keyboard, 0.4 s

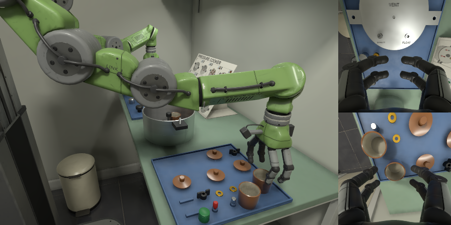R 270 387 473, 0 100 0, -15 0 99, 72, tips 19 -44 146, 18 44 147, -18 44 147, -18 -44 146. L -107 319 1246, 0 100 0, 95 0 30, 24, tips 18 20 131, 18 -20 131, -18 -20 131, -18 20 131. Base. Camera 465, 0 41 91, 100 1 0

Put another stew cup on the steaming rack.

R> a1 f1 w1 x1 thumb 0 2 0 index 0 -2 0 middle 0 -2 0 ring 0 3 0
